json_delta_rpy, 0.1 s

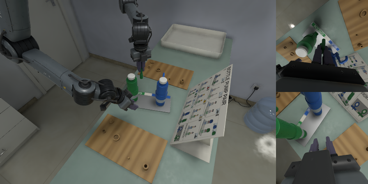R 242 -164 149, 27 44 -85, 86 -51 0, 28. L 192 24 224, -1 -2 -100, 65 76 -3, 10. Base. Camera 473 -507 724, -33 56 -76, 89 46 -4

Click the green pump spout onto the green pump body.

{"right": {"position": {"x": -0.6, "y": -3.7, "z": -0.6}, "rotation": {"roll": -6.4, "pitch": 3.7, "yaw": -0.3}}, "left": {"position": {"x": -13.2, "y": -4.1, "z": -3.5}, "rotation": {"roll": 0.0, "pitch": -0.3, "yaw": -0.9}, "grip": 0.00}}
